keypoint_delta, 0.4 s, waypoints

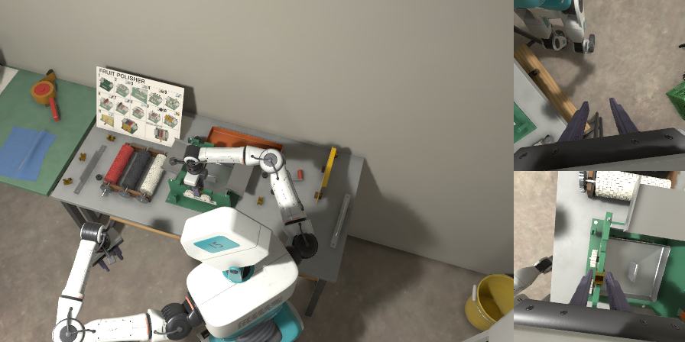R -208 1711 958, 0 100 0, 29 0 96, 31. L -484 1617 603, 0 100 0, -68 0 -73, 50. Base. Camera 1832, 2 85 52, 100 -2 0

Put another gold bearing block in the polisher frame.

R510461504505499500505499500 L500500500 B500500500
